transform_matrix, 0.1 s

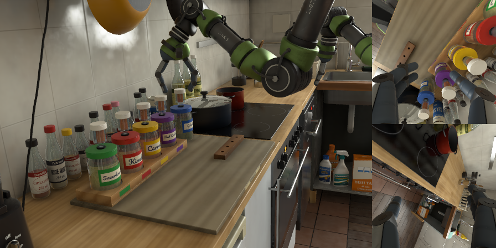R 351 -423 230, 61 -44 -65, 53 -38 76, 126, tips 0 -75 146, 12 74 147, -12 74 147. L 568 206 251, 0 -1 -100, 76 65 -1, 62, tips 0 40 146, 12 -39 147, -12 -39 147. Base. Camera -113 1100 460, 57 -77 -28, -81 -58 -6
right matrix: 0.586 0.529 0.614 0.351 0.811 -0.381 -0.445 -0.423 -0.001 0.758 -0.652 0.230; gripper: 0.126; thumb: 0.000 -0.075 0.146; index: 0.012 0.074 0.147; middle: -0.012 0.074 0.147
left matrix: -0.654 0.756 0.003 0.568 0.756 0.654 -0.013 0.206 -0.012 -0.006 -1.000 0.251; gripper: 0.062; thumb: 0.000 0.040 0.146; index: 0.012 -0.039 0.147; middle: -0.012 -0.039 0.147
base: 0.000 0.000 0.000

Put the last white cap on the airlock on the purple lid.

right matrix: 0.586 0.529 0.614 0.351 0.811 -0.380 -0.445 -0.423 -0.002 0.759 -0.651 0.229
left matrix: -0.708 0.706 0.000 0.497 0.706 0.708 -0.004 0.228 -0.003 -0.002 -1.000 0.252; gripper: 0.063; thumb: 0.000 0.041 0.146; middle: -0.012 -0.040 0.147
